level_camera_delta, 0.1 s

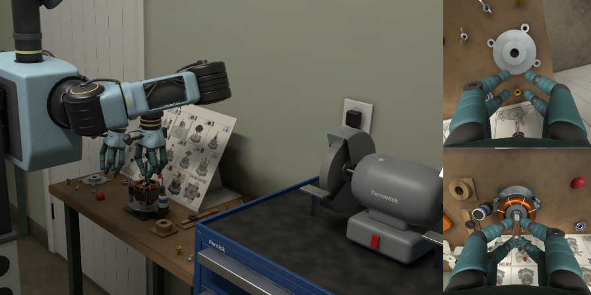R -183 583 1483, 0 100 2, -69 -1 72, 8, tips 19 -13 130, 19 11 131, -19 7 131, -19 -6 131. L -351 669 1714, -18 98 -10, -47 0 88, 22, tips 18 19 131, 19 -19 131, -19 -20 131, -19 20 131. Base. Camera 705, 1 32 95, 100 -3 0

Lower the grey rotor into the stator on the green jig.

R500491500500500500508t500494500i500507500m500508500r500491500 L500514500500500500500t500500500i500500500m500500500r500500499 B500500500
